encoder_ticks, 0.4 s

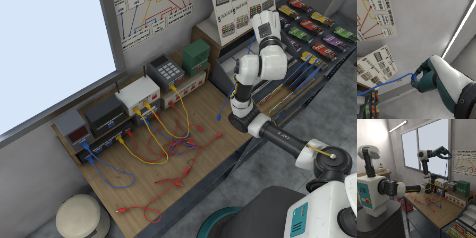R joints 67 26 112 -50 -96 -31, 356 -522 1394, -13 -89 -44, 64 -42 64, 4, tips 15 33 124, 16 60 125, 7 45 63, -10 43 56, -22 42 51. Torso joints 332. Base. Camera 398 256 1967, 14 -49 -86, -94 -35 5
2811,2341,3325,1483,961,1697,4,15,33,124,16,60,125,7,45,63,-10,43,56,-22,42,51,332,0,0,2048

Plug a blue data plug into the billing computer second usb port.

2838,2297,3320,1443,969,1664,0,17,47,120,18,47,122,6,45,63,-11,44,55,-21,41,51,332,0,0,2048
